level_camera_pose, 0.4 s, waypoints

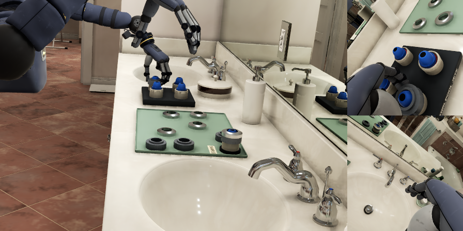R -7 161 1024, 0 100 0, 100 0 -1, 96, tips 15 -12 123, 21 106 124, 4 106 125, -13 107 122, -28 104 102. L -37 433 1862, 0 100 0, -87 0 50, 50, tips 16 -14 124, 24 -80 125, 6 -79 125, -9 -41 57, -22 -42 52. Base. Camera 497, 2 29 96, 100 -8 0
R498540506500600500600500499096t500500500i500500500m500500500r500500500l500500500 L491608715500600500413500550050t500500500i500500500m500500500r500500500l500500500 B500500500

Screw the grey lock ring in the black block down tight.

L491608715500600501480499598035t500486498i499507499m500508499r499499499
